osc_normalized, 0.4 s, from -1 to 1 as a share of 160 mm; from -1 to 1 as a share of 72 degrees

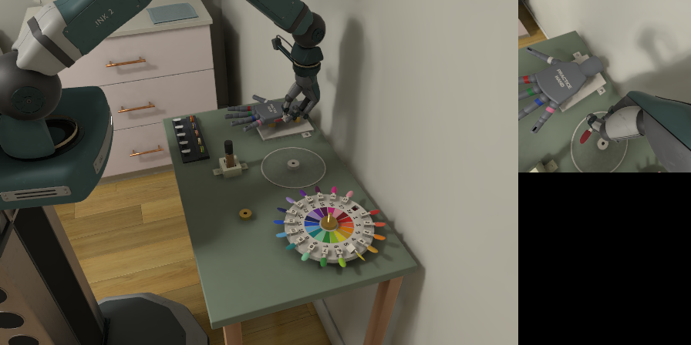R 560 225 906, -56 -23 -80, 74 30 -60, 0, tips 45 51 116, 20 48 121, 5 33 82. Base. Camera 374 -697 1517, 9 76 -64, 99 -13 -2

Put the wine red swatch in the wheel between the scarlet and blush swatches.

[0.102, -0.396, 0.001, 0.001, 0.001, -0.649, 1.00, 0.000, 0.000, 0.000, 0.000, 0.000, 0.000, 0.000, 0.000, 0.000, 0.000, 0.000, 0.000]
